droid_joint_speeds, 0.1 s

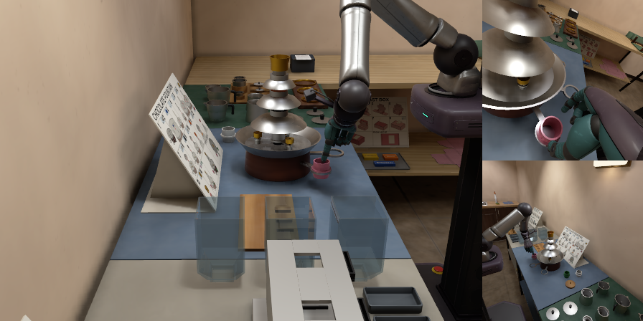R joints 0 55 48 106 114 -87 14, 430 120 108, 24 -9 -97, -28 -96 2, 35, tips 14 12 124, 15 81 125, 6 43 74, -10 40 66, -21 39 59. Torso joints 689. Base. Camera 685 1435 642, -2 -92 -39, -100 2 -1

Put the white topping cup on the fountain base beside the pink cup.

[0.20, -0.27, 0.10, 0.27, 0.09, 0.02, -0.04, 0.57, -0.001, -0.053, 0.000, 0.000, 0.066, 0.000, 0.000, 0.000, 0.000, 0.000, 0.000, 0.000, 0.000, 0.000, 0.000, 0.001, 0.000, 0.000, 0.00]
